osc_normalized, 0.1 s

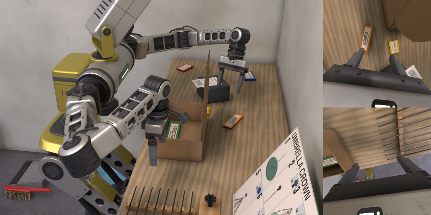R 285 -260 142, 0 0 -100, 0 -100 0, 110. L 462 242 120, -13 -32 -94, -92 38 0, 72. Base. Camera 507 -1248 858, -18 85 -49, 98 20 -1

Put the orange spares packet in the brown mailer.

[0.000, 0.000, 0.000, 0.000, 0.000, 0.000, -1.00, 0.055, -0.111, -0.019, 0.000, 0.000, 0.000, -0.32, 0.000, 0.000, 0.000]
